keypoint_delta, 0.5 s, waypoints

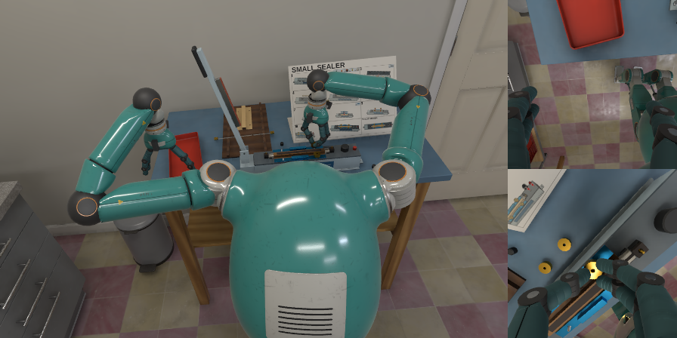R 162 730 963, -1 100 -1, 75 0 -67, 6, tips 0 -11 143, 12 12 146, -12 12 146. L -312 652 766, 0 100 0, 100 0 -8, 126, tips 0 75 145, 12 -74 147, -12 -74 147. Base. Camera 826, -5 66 75, 100 8 0

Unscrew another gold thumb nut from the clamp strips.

R500500500503500495497500505t500501500i500498499m500497498 L501500501 B500500500
